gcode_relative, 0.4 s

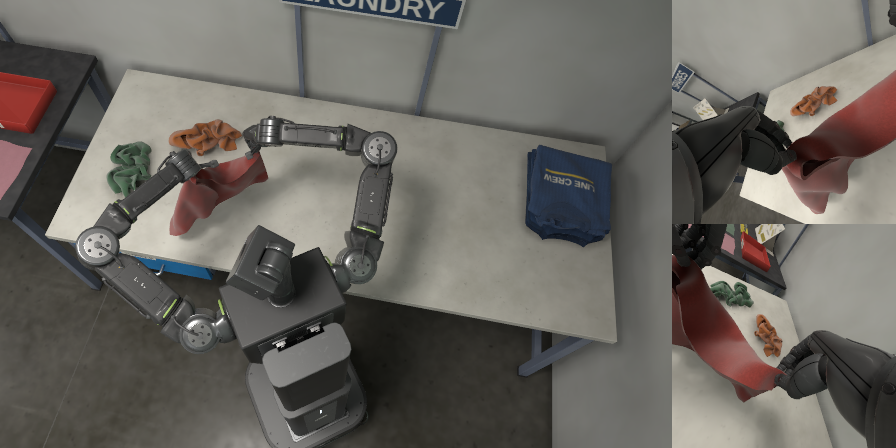R 565 -104 1163, 0 0 -100, 97 26 0, 0, tips 12 37 102, 16 50 105, 3 48 104, -11 43 102, -23 46 92. L 565 94 1162, 0 0 -100, -100 0 0, 1, tips 15 -35 103, 18 -49 105, 4 -48 105, -10 -42 101, -23 -45 92. Base. Camera -356 77 2467, 40 -21 -89, -42 -91 2

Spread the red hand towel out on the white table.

T1 G91 G1 X0.3 Y0.2 Z-0.1
T2 G91 G1 X0.3 Y0.2 Z-0.2 A0.0 B0.0 C0.0 S0.0
M100 (base) -52.5 -88.3 -10.4
